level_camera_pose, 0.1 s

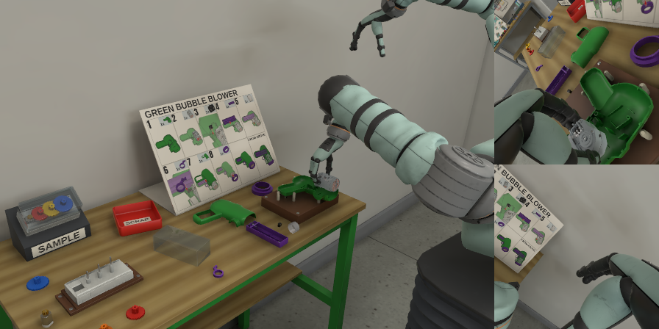R 325 244 1252, 0 100 0, -59 0 81, 81, tips 13 -10 103, 18 89 104, 3 90 105. L 222 582 1170, 11 99 7, 76 -13 64, 33, tips 13 -17 104, 17 -62 105, 4 -62 105. Base. Camera 674, 1 43 91, 100 -2 0
R581561563500600500441500581081t500500500i500500500m500500500 L556646542511599507576487564033t500500500i500500500m500500500 B500500500

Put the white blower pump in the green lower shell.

L556649542511599506576487564018t503471491i500519495m499511497
